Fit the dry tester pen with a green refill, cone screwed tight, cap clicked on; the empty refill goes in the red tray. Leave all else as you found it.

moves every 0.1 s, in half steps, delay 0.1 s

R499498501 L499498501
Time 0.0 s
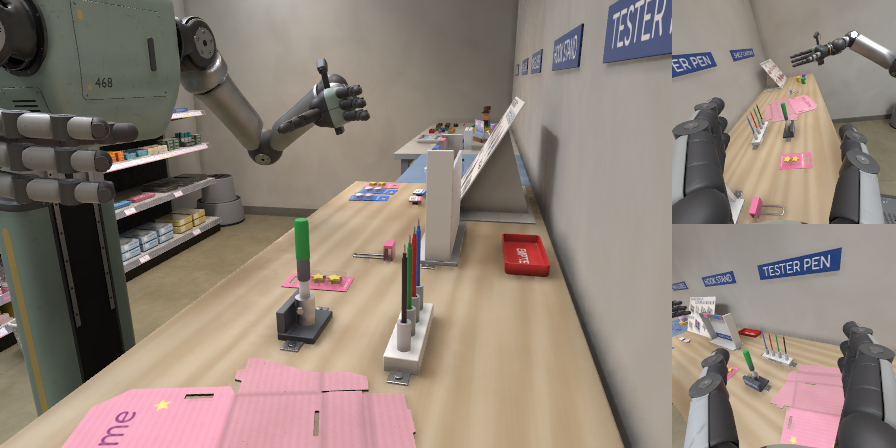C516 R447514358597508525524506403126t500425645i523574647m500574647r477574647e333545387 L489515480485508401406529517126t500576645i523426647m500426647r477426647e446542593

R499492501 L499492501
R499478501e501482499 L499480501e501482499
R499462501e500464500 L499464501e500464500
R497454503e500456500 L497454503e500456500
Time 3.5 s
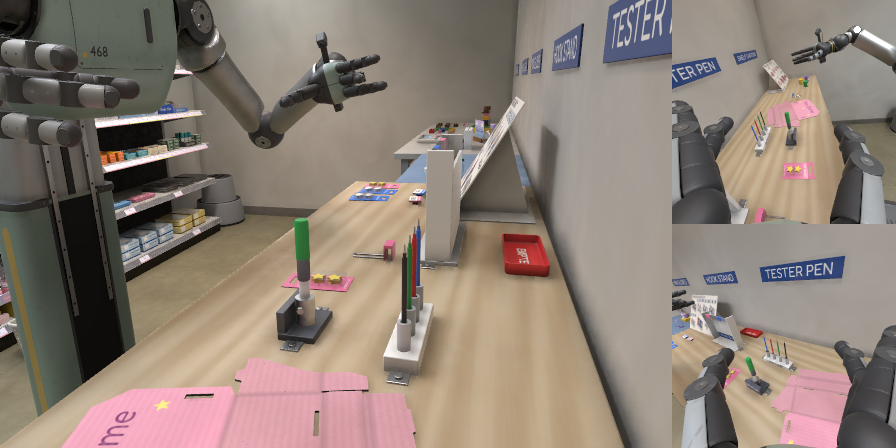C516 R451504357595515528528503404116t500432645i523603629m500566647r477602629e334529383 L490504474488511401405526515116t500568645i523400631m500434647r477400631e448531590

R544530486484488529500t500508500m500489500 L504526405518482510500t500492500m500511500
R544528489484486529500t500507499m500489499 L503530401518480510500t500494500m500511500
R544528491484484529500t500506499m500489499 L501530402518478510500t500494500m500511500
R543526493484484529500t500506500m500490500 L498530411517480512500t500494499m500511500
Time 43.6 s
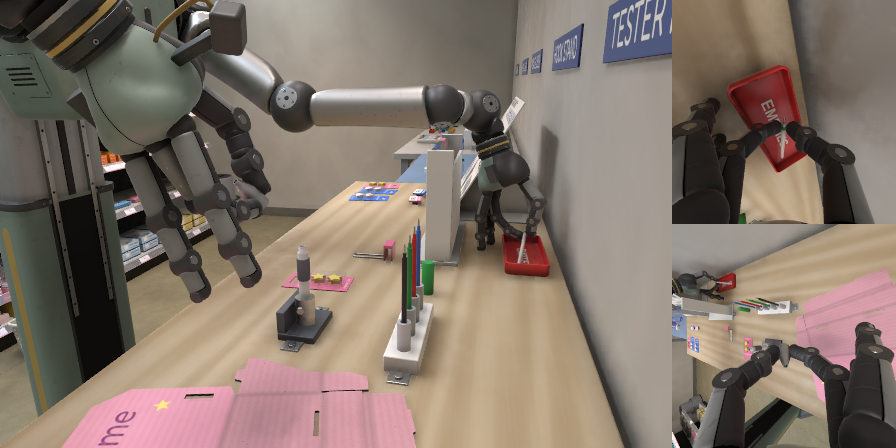C516 R478523350550576540486553417007t500488644i523585643m500512646r477587641e368454348 L581566468533590472572457445004t500512644i523422645m500490646r477422645e475512502

Lt500505500i500498499m500495500r500498499
Lt500506500i500487493m500495500r500487493
Lt500505500i500486492m500495500r500486492
Li500486492r500486492
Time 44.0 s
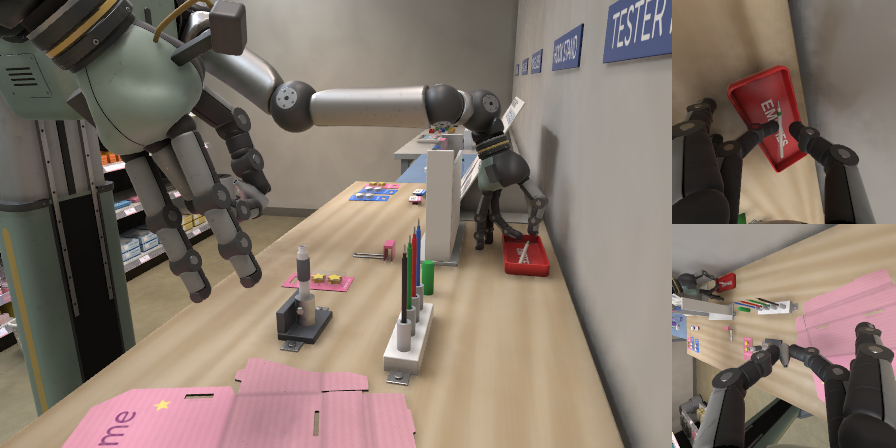C516 R478523350550576540486553417007t500488644i523585643m500512646r477587641e368454348 L581566468533590472572457445012t500516644i523415642m500486646r477415642e475512502

Li500487491r500487491
Li500490492r500490492
L497498503t500501501i500493494r500493494
hold
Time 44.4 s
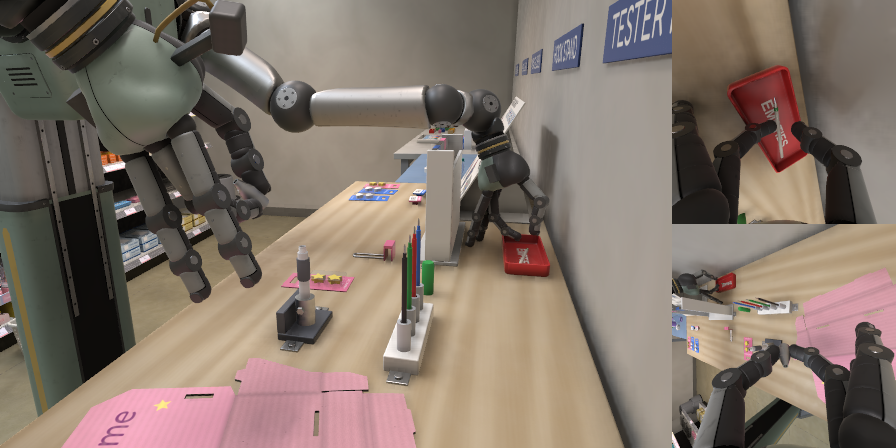C516 R478523350550576540486553417007t500488644i523585643m500512646r477587641e368454348 L581566468533590472572457445016t500518644i523401632m500484647r477401632e475512502

hold
hold
L497494503
L497490503
L498486504
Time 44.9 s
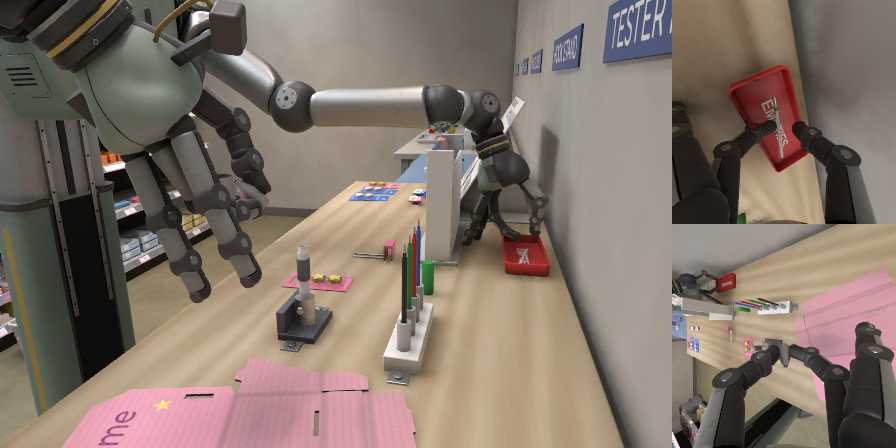C516 R478523350550576540486553417007t500488644i523585643m500512646r477587641e368454348 L581566468533590472572457445017t500519645i523398630m500484647r477398630e475512502

L498482504
L500484503
hold
hold
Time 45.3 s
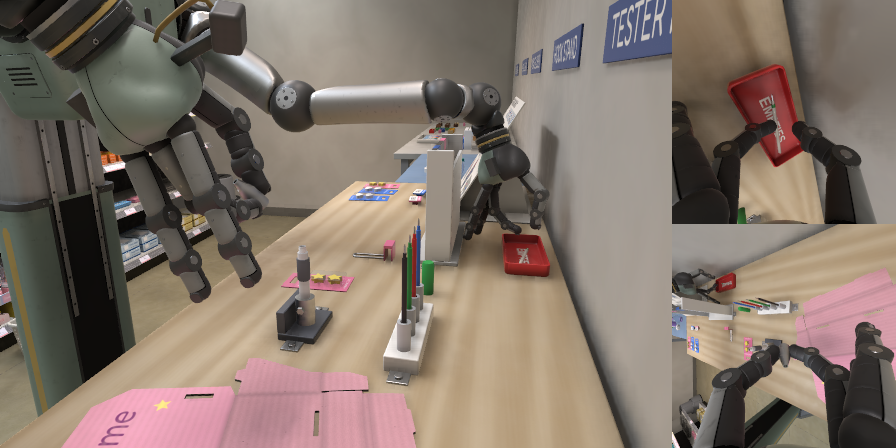C516 R478523350550576540486553417007t500488644i523585643m500512646r477587641e368454348 L581563468533590472571457445017t500519645i523398630m500484647r477398630e475512502

hold
Le504500507
Le501510513
Le501514516
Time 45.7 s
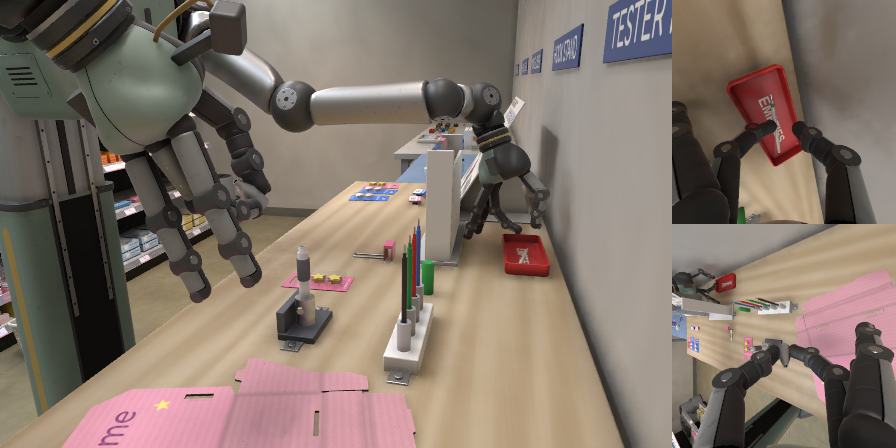C516 R478523350550576540486553417007t500488644i523585643m500512646r477587641e368453348 L581563468533590472572457445017t500519645i523398630m500484647r477398630e475512502

Le502512517
L497492503
L498480504
L497468497e506496503
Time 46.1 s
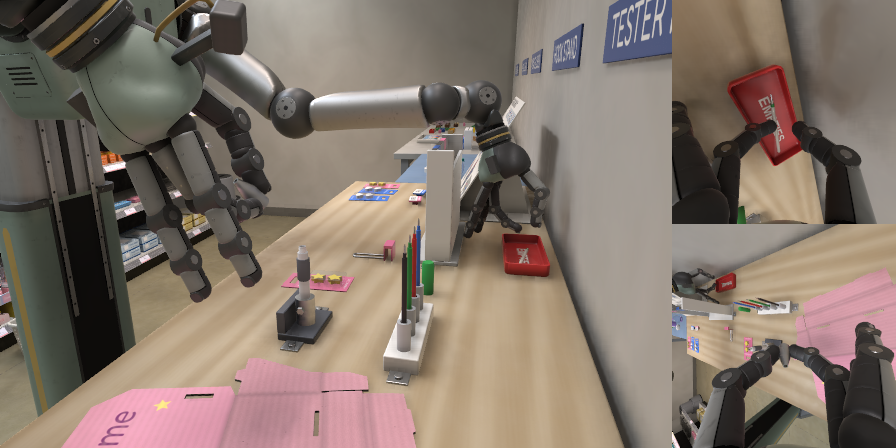C516 R478523351550576540486553417007t500488644i523585643m500512646r477587641e368453348 L581562468533590472572457445017t500519645i523398630m500484647r477398630e474515505

L495458486500504497500
L488454467504508493500
L482450443506512489500
L477450426509516486500
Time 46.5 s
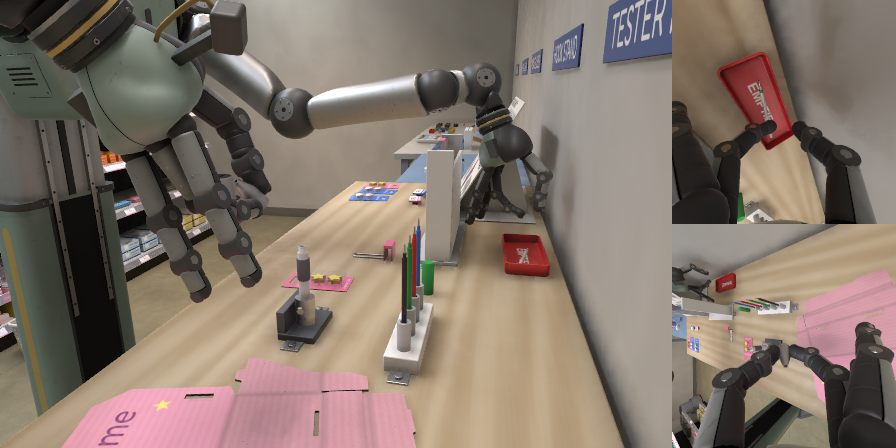C516 R478523351550576540486553417007t500488644i523585643m500512646r477587641e368454348 L579552463535590472568456441017t500519645i523398630m500484647r477398630e474515505

L473450419510518485500
L467452416509520483500e491494479
L464456418510520482500
L459458418512520481500
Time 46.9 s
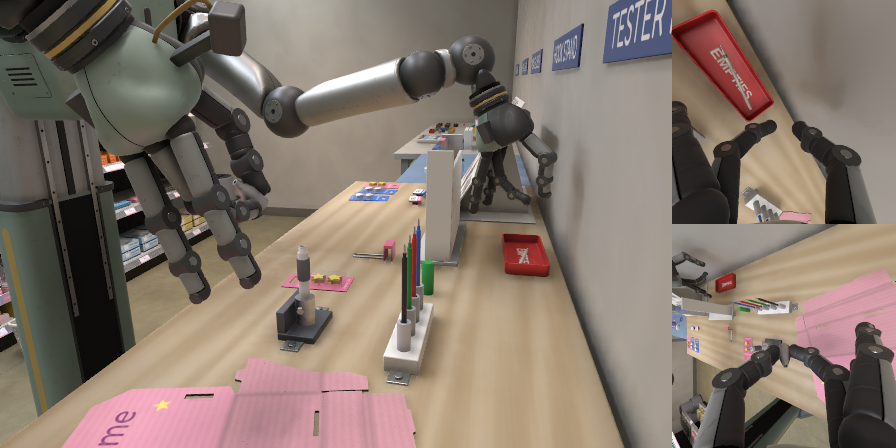C516 R478523350550576540486553417007t500488644i523585643m500512646r477587641e368454348 L573542444542587474553453429017t500519645i523398630m500484647r477398630e472514500

L453458418512520481500
L449464419513520482500
L444468421516522482500
L440474425518522481500
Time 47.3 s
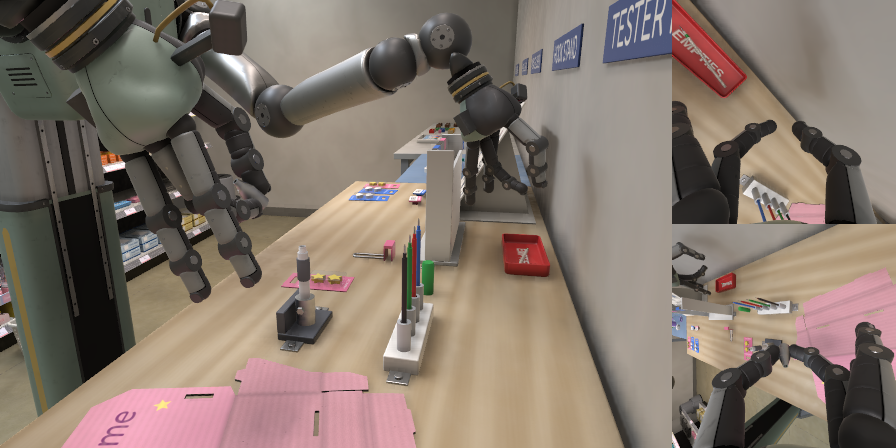C516 R478523350550576540486553417007t500488644i523585643m500512646r477587641e368454348 L562534425550583476534455417017t500519645i523398630m500484647r477398630e469514495

L433478429516522479500
L426482433518522481500e490500490
L423490438519522479500
L420496444520522481500
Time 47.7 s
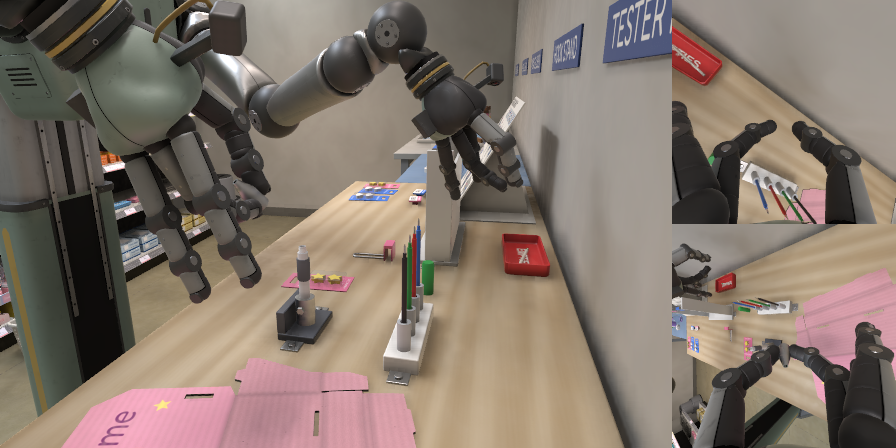C516 R478523350550576540486553417007t500488644i523585643m500512646r477587641e369454348 L547530409559578479514464408017t500519645i523398630m500484647r477398630e466513492

L414502447520520481500
L409506453520520481500
L408514460522520482500
L408520466522518482500
